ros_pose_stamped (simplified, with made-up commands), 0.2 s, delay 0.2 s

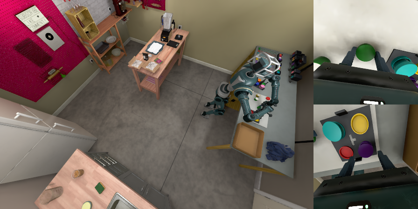R 359 -284 98, 0 0 -100, 0 -100 0, 69. L 455 -84 23, -1 -1 -100, 0 -100 1, 54. Base. Camera -513 -1286 1476, -23 35 -91, 87 48 -4
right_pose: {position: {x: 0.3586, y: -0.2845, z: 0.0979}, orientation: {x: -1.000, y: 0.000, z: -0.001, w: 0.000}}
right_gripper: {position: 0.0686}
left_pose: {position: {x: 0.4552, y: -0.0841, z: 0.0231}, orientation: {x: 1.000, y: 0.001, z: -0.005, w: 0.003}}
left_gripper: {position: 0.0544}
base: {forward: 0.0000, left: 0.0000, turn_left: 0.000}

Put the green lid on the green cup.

right_pose: {position: {x: 0.3586, y: -0.2844, z: 0.0979}, orientation: {x: -1.000, y: 0.000, z: -0.001, w: 0.000}}
left_pose: {position: {x: 0.4543, y: -0.0831, z: 0.0403}, orientation: {x: 1.000, y: 0.001, z: -0.005, w: 0.003}}
left_gripper: {position: 0.0444}
base: {forward: -0.0001, left: -0.0001, turn_left: 0.000}
